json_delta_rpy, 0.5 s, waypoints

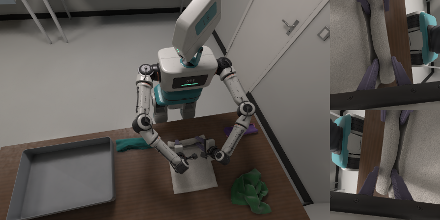R 393 -90 834, -68 16 -72, 73 1 -69, 37. L 391 55 834, -68 -18 -71, -72 -1 69, 37. Base. Camera 718 -305 1888, -49 15 -86, 19 98 6

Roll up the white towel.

{"right": {"position": {"x": 19.3, "y": -0.1, "z": 1.3}, "rotation": {"roll": 0.7, "pitch": -17.3, "yaw": -0.5}, "grip": 0.34}, "left": {"position": {"x": 18.5, "y": -0.9, "z": 1.6}, "rotation": {"roll": 0.1, "pitch": -17.7, "yaw": -0.3}, "grip": 0.34}}
